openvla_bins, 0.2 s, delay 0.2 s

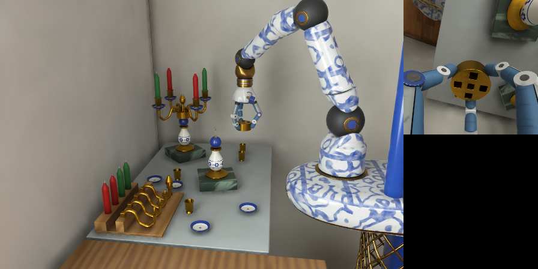R 164 -40 1436, 2 95 31, -94 -9 33, 52, tips 0 -32 146, 27 16 146, -34 19 146. Base. Camera 1395, -3 -95 -30

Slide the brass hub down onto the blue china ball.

106 106 97 127 122 127 67 128 128 128 128 128 128 128 128 128 128 128 128
